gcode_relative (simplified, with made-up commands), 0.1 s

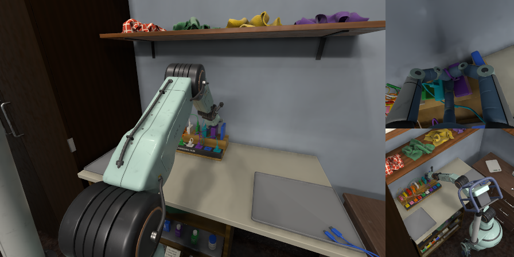R 825 71 160, 83 7 -56, -44 -55 -71, 0, tips 0 -5 132, 12 -1 129, -7 3 132. Base. Camera -150 -185 551, 85 35 -40, 38 -93 0

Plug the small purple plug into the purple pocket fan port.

G91 G1 X0.0 Y0.0 Z0.0 A0.0 B0.0 C0.0 S4.6
M100 (index) -0.6 -1.5 -1.2
